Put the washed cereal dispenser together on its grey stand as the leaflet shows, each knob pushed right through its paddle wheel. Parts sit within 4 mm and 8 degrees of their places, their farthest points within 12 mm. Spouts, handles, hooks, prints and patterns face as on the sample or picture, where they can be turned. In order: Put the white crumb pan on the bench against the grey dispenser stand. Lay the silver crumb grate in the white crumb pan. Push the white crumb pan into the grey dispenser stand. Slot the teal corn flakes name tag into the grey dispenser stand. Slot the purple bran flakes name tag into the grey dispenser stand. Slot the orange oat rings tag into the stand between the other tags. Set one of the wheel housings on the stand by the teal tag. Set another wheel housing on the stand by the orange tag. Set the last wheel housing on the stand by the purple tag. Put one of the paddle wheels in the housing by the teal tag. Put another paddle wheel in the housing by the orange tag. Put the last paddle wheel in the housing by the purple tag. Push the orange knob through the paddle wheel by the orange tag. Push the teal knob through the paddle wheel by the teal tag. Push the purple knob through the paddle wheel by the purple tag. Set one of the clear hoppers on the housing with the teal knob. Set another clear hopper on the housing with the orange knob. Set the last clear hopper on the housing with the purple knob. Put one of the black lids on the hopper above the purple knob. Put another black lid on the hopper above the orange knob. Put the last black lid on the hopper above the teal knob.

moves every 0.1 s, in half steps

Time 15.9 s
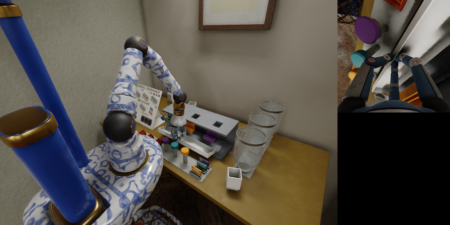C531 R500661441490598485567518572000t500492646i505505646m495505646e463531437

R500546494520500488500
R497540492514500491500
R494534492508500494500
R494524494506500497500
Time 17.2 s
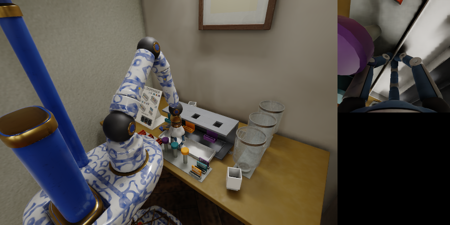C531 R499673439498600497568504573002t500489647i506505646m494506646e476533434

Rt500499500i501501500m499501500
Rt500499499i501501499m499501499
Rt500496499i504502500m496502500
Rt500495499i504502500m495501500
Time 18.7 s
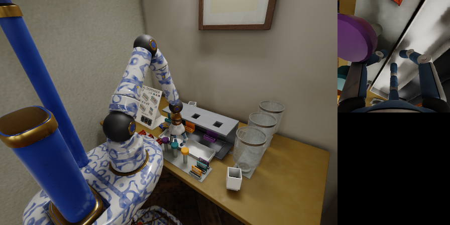C531 R499668440497600497568504573034t500475647i521512646m479512646e473530433

R504462504
R504460504e466480489
R507448501e463472484
R511434500e463464472
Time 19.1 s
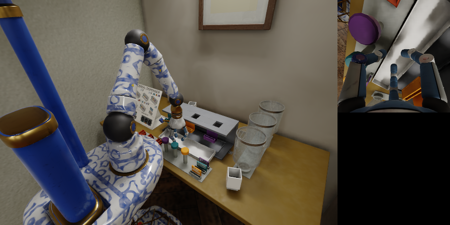C531 R500657440497600497568504573038t500473647i523514647m477514647e466524430

R523418497e465458461
R534408497501498499500e469456454
R551408502501496499500
R568416510501496499500
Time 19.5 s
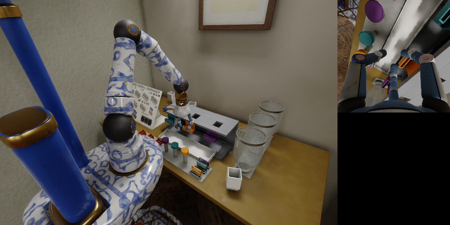C531 R509638440498600498567503574038t500473647i523514647m477514647e460515421

R584432522501496499500
R590448531501496496500
R588468535501496496500
R583482535501496499500
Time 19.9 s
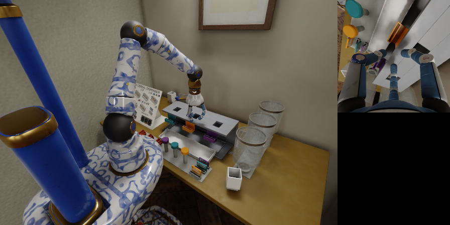C531 R528628447500600499565501576038t500473647i523514647m477514647e465517421

R563492527501496499500
R538498515
R519500507
hold
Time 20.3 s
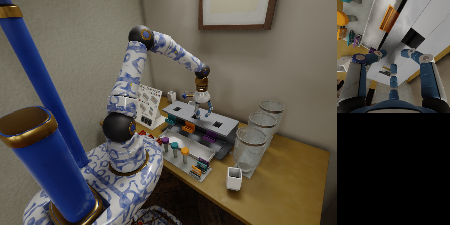C531 R535628450500600499564501577038t500473647i523514647m477514647e471521425

hold
hold
hold
B506496500
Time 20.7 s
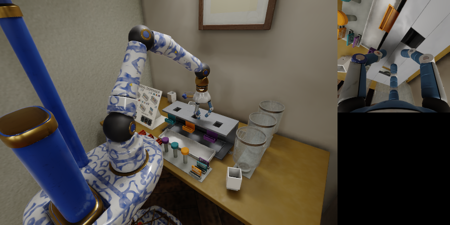C531 R535628450500600499564500577038t500473647i523514647m477514647e471521424

B516490500
B524485500
B527484499
B524485499
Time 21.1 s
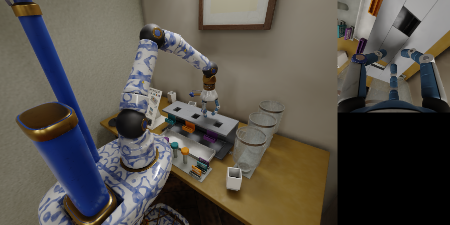C531 R547628454500600499564500577038t500473647i523514647m477514647e481521428

B515490500
hold
hold
hold
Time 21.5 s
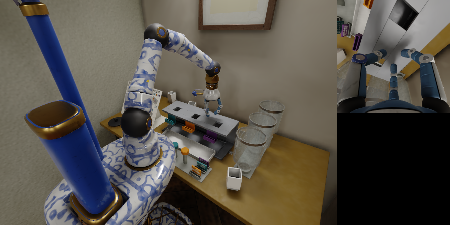C531 R549627455500600500564500577038t500473647i523514647m477514647e485521430

hold
hold
hold
hold
hold
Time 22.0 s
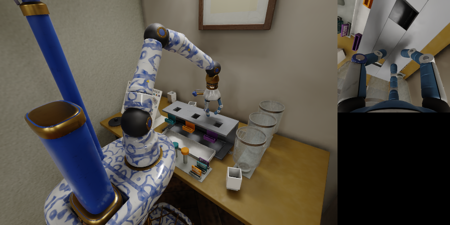C531 R550628455500600499564500577038t500473647i523514647m477514647e485521430

hold
R513498512t500502499i498499499m503498499
R529496531t500507498i491495497m510494496
R549496553t500502500i498499500m503498499
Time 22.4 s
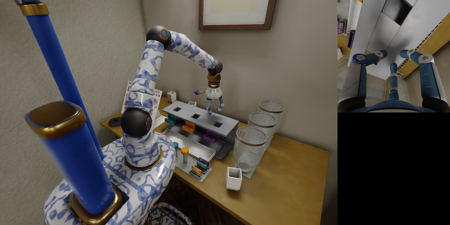C531 R554627460500600499564501577029t500477645i519511645m482511645e487523431

R565500568t500507498i491495497m509495496
R571512576500500500500t500498501i503501502m496502502
R569530575
R564552567
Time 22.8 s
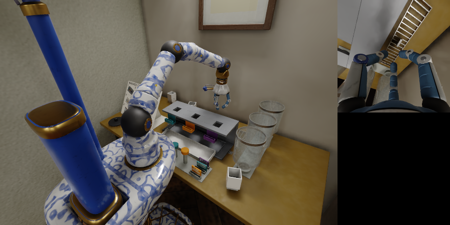C531 R569631475500600498564502577030t500476646i520511646m481511646e499539439

R555572555501498499500
R540590539
R526598525
R507596504e513556512
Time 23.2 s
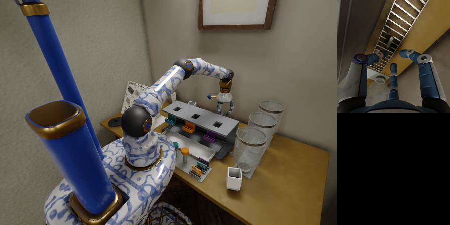C531 R576651483500600498563502578032t500476646i521512647m479512647e510559443

R493586487504500498500e497528511
R488562483
R488536486
R493516493
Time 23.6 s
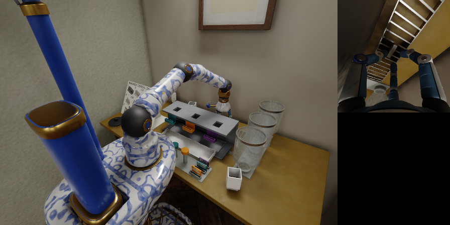C531 R574663480500600499563501578032t500476646i521512647m479512647e510563445

hold
hold
hold
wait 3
R500512500
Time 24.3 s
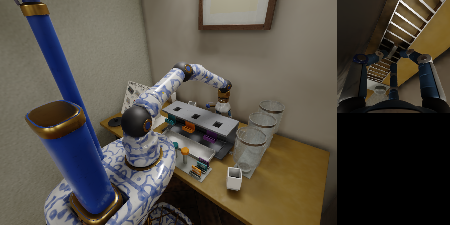C531 R574663480500600499563500578032t500476646i521512647m479512647e510563445

R500526500
R500530500
R500524500
R500512500
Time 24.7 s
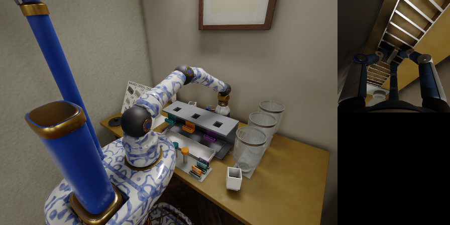C531 R574669480500600499563500578032t500476646i521512647m479512647e511567445

R500504500
hold
hold
R500504500t500504500i495497500m504498500
R500508500
